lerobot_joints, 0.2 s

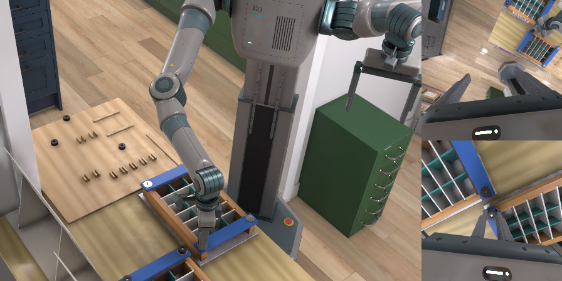R joints 68 5 -82 50 68 -80 115, 730 -28 950, 1 0 -100, -94 -34 0, 25. L joints 138 48 -120 92 -60 97 -142, 576 360 1454, 0 0 -100, 0 -100 0, 128. Torso joints 925. Base. Camera 1837 225 2320, -74 -17 -65, -28 96 7
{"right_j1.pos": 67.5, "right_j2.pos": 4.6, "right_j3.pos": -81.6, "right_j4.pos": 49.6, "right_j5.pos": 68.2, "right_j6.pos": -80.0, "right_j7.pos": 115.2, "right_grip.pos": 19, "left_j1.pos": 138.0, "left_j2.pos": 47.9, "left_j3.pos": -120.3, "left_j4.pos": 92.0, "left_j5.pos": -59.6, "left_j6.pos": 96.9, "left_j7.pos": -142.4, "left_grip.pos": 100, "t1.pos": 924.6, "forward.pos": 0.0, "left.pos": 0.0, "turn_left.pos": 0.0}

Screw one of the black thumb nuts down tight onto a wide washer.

{"right_j1.pos": 67.8, "right_j2.pos": 4.6, "right_j3.pos": -82.5, "right_j4.pos": 49.7, "right_j5.pos": 69.0, "right_j6.pos": -79.6, "right_j7.pos": 103.4, "right_grip.pos": 27, "left_j1.pos": 138.0, "left_j2.pos": 47.9, "left_j3.pos": -120.3, "left_j4.pos": 92.0, "left_j5.pos": -59.6, "left_j6.pos": 96.9, "left_j7.pos": -142.4, "left_grip.pos": 100, "t1.pos": 924.6, "forward.pos": 0.0, "left.pos": -0.1, "turn_left.pos": 0.0}
